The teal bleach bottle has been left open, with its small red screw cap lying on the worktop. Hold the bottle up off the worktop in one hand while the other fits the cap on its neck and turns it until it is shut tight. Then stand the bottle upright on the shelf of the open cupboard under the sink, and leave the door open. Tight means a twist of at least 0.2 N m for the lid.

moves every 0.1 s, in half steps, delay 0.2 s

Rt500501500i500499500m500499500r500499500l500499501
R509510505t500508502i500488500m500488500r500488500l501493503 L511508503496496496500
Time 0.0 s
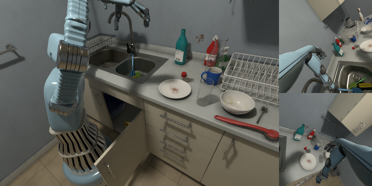C539 R489539426500600500598500517108t516523626i525655627m507655627r489656622l472656603e443545364 L460533525500600500401500483108t516477626i525345627m507345627r489344622l472344603e398556524

R524526515501498499500t500510502i500488500l500491503 L531520511489492492500
R546546527501496496500t500510500i500488500m500488500r500488500l500488501 L556538523479486488500e511544532
R563564535501494496500t500512500i500488500m500488500r500488500l500489499 L576552528470478482500e507558542
R570574542501494496500t500510500i500488500m500488500r500488500l500489499 L586560532466474478500e493564545
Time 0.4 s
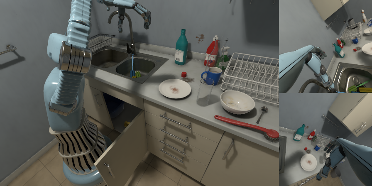C539 R491542427501600500598499518099t516529628i525645627m506645627r489646622l473648607e444546364 L464535526503600496402503480108t516477626i525345627m507345627r489344622l472344603e399558526

R570574542503494494500t500508499i500495500m500495500r500495500l500496500 L587560531467476477500e485558539
R569576544503494494500t500506499i500495500m500495500r500495500l500496500 L587562528467476477500e484550531
R572576544503494494500t500505500i500497500r500497500 L590564525467476477500
R572576544503494494500t500503500 L588566524467476477500
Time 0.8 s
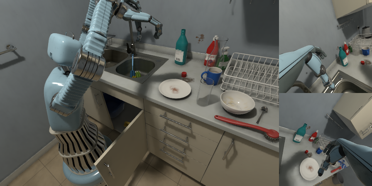C539 R507557436504600501597496522075t516541628i525632627m506632627r489633622l473635606e453553364 L483547532521594474408510462108t516477626i525345627m507345627r489344622l472344603e399571535

R570576542501494493500t500503500 L588566521468476478500
R572576544501494493500t500503500 L589566516470478479500
R573574542503494494500t500500499i500499500 L589570514470478479500
R572576544503494494500t500503500i500496500m500498500 L588572509471478481500
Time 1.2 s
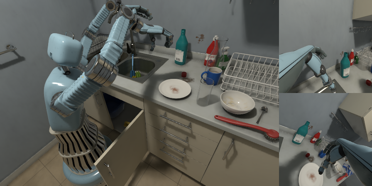C539 R525577447509600502596491527067t516546628i525629627m506629627r489630622l473633606e462562367 L506562537544579457420512441108t516477626i525345627m507345627r489344622l472344603e397579539

R572576544504494493500t500501500i500499500m500499500 L588572504473480482500
R573576542504494493500t500501500i500501500m500501500 L589572499476482482500e544510495
R573576539503494494500m500501500 L590572495477482484500
R570578539503496494500 L587570490478484485500
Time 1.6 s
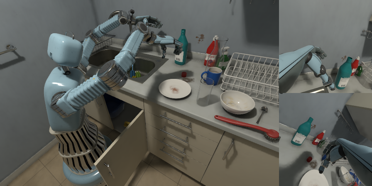C539 R541594457512599504594487532063t516548628i525627627m506628627r489630622l473633606e469571374 L527578538560561449432507427108t516477626i525345627m507345627r489344622l472344603e403584540

R572580538503498494500 L589572485481484488500
R566574533501498496500 L584564481486486489500
R554566524501498496500 L572552477490490490500
R541550517 L555536475494494494500
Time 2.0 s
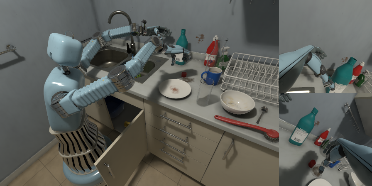C539 R555609465514599506593485534064t516548628i525629627m506629627r489630622l473633606e475583384 L544591537571548448440502420108t516477626i525345627m507345627r489344622l472344603e416588537

R530536512 L539522477
R519524507 L525512482e527500484
R511514503 L515506490
R506506500 L507500493
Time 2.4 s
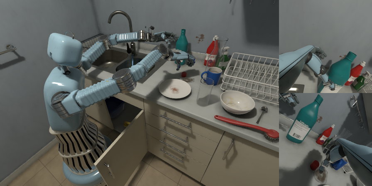C539 R566622469515599506592483535064t516548628i525629627m506629627r489630622l473633606e476592393 L558600531575542449444500417108t516477626i525345627m507345627r489344622l472344603e428593532

R501500501
R499498501
hold
hold
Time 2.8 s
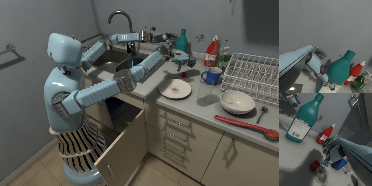C539 R567624470516599506592483535064t516548628i525629627m506629627r489630622l473633606e476593395 L560601530575542449444500417108t516477626i525345627m507345627r489344622l472344603e430592531

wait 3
R499498499
hold
R499498499 L499498499
R499498499
hold
R500500500t500505500i500495500m500495500r500495500l500495500 L500498497t500493500i500507500m500507500r500507500l500504503
R501510501499500501500 L510504487t500491502i500512500m500512500r500512500l500509503
R503522503t500505500i500495500m500495500r500495500l500495500 L521510478499500499500t500489501i500512500m500512500r500512500l500507502
R507530504499500504500t500505500i500495500m500495500r500495500l500495500 L533518471t500494502i500502500m500502500r500505500l500504500
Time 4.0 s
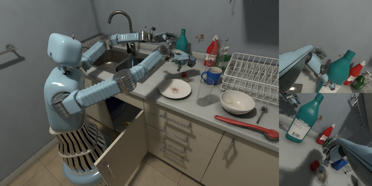C539 R567624470516598506592483535062t516549628i525628627m506628627r489629622l473631606e476593395 L560601530575542449444500417108t516475627i525347627m507347627r489346622l472345604e430592531

R507536504t500505500i500495500m500495500r500495500l500495500 L539522468t500498501i500501500m500500501r500502500l500502499
R503538503499500501500t500504500i500495500m500495500r500495500l500495500 L542524468t500498499i500502500m500502500r500501500
R503536500t500504499i500495500m500495500r500495500l500495500 L540522469t500497498
R501528499t500504499i500495500m500495500r500495500l500495500 L532516475t500499500m500501500
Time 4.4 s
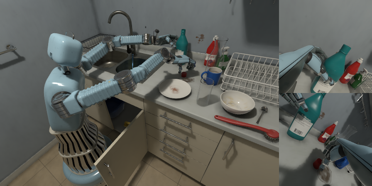C539 R568630471513599505592486535048t516556628i525620627m506621627r489622622l473624606e476597398 L567605524575542449444500417095t516467629i525356628m506355628r489357622l473354606e437595526

R500518500t500504499i500495500m500495500r500495500l500495500 L521510484t500498499m500501500
R497510500t500505499i500495500m500495500r500495500l500495500 L511506491t500501499i500501500
R497506500t500501500i500499500m500495500r500495500l500495500 L507502496t500500499
Rt500499500m500495500r500495500l500495500 Li500501500r500506500l500506500
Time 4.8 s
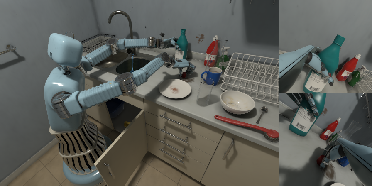C539 R569637471513599505593486535036t517562627i525614627m506615627r489615622l473618606e477600398 L574609519575542449444500417090t516465628i525359627m506358627r489358622l473355606e444598520

R500504500t500501500m500501500r500495500l500496500 L501500499t500499500i500502500m500501500r500507500l500507500
Rt500504500i500498500m500501500r500497500 Lr500505500
L500500500
Lt500498500i500498500m500499500r500494500l500497501
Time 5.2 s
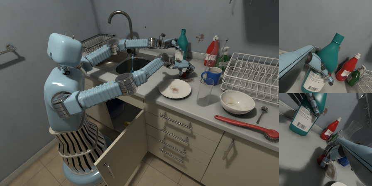C539 R568637471513599505593486535033t517563627i525614627m506611627r489609622l473611606e477600398 L575609518575542449444500417089t516465627i525360627m506359627r489363622l473360606e445598519

Rt500501500
Lt500498500
L501500501l500496500
hold
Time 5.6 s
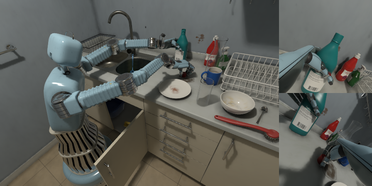C539 R568637471513599505593486535032t516565627i525614627m506612627r489608622l473610606e477600398 L575609518575542449444500417088t516464627i525360627m506359627r489361622l473359606e445598519

hold
Lt499499500i500501500m500501500r500501500l500501500
Lt499500500i500505500m500505500r500505500l500505500
hold
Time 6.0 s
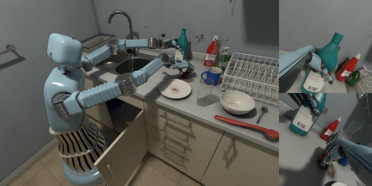C539 R568637471513599505593486535032t516565627i525614627m506612627r489608622l473610606e477600398 L575609519575542449444500417087t517462627i525359627m506359627r489358622l473355606e445598519

Li500505500m500505500r500505500l500504499
Li500505500m500505500r500505500l500504499
Li500505500m500505500r500505500l500505500
Li500505500m500505500r500505500l500505500
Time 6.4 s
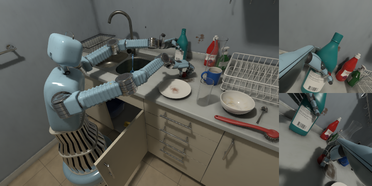C539 R568637471513599505593486535032t516565627i525614627m506612627r489608622l473610606e477600398 L575609518575542449444500417082t516463627i525364627m506364627r489363622l473360606e445598519

Li500505500m500505500r500505500l500505500
Li500505500m500505500r500500501l500505500
Li500505500m500499500r500499500l499505500
Lt500496501i500502500m500501500r500501500l499500500
